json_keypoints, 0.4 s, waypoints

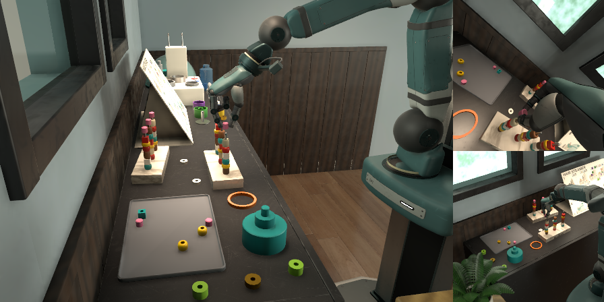R 545 -115 174, 1 0 -100, 96 -27 0, 3, tips 15 34 124, 16 58 125, 7 45 62. Base. Camera 802 690 454, -28 -88 -39, -95 31 0
{"arm": {"points": [544.6, -115.7, 293.9, 534.2, -112.2, 173.9, 556.3, -118.3, 174.0], "thumb": [15.3, 33.7, 124.3], "index": [16.1, 58.2, 125.5], "middle": [6.7, 45.2, 62.3]}, "base": [0.0, 0.0, 0.000]}

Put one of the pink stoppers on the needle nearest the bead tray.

{"arm": {"points": [541.9, -123.9, 289.7, 532.6, -121.7, 169.7, 551.8, -127.3, 169.8], "thumb": [16.4, 44.2, 121.3], "index": [17.8, 48.5, 121.7], "middle": [6.7, 45.2, 62.2]}}
